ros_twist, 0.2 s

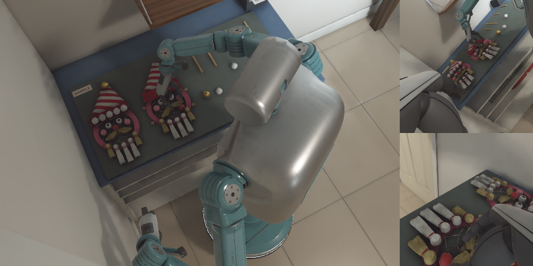R 461 -84 69, -47 -8 -88, 23 95 -21, 25, tips 15 19 124, 15 75 125, 6 43 74. L 180 410 281, 0 0 -100, -77 64 0, 96, tips 15 12 123, 21 -106 124, 4 -106 125. Base. Camera -78 497 1553, 23 -32 -92, -84 -55 -2

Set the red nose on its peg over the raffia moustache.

right_twist: {linear: {x: -0.011, y: -0.004, z: -0.037}, angular: {x: -0.01, y: 0.16, z: 0.10}}
right_gripper: {position: 0.021}
right_thumb: {thumb_x: 0.000, thumb_y: 0.000, thumb_z: 0.004}
right_index: {index_x: 0.000, index_y: -0.012, index_z: 0.004}
right_middle: {middle_x: 0.000, middle_y: 0.005, middle_z: 0.001}
left_twist: {linear: {x: 0.000, y: 0.000, z: 0.000}, angular: {x: 0.00, y: 0.00, z: 0.00}}
left_gripper: {position: 0.096}
left_thumb: {thumb_x: 0.000, thumb_y: 0.000, thumb_z: 0.000}
left_index: {index_x: 0.000, index_y: 0.000, index_z: 0.000}
left_middle: {middle_x: 0.000, middle_y: 0.000, middle_z: 0.000}
cmd_vel: {linear: {x: 0.000, y: 0.000}, angular: {z: 0.00}}
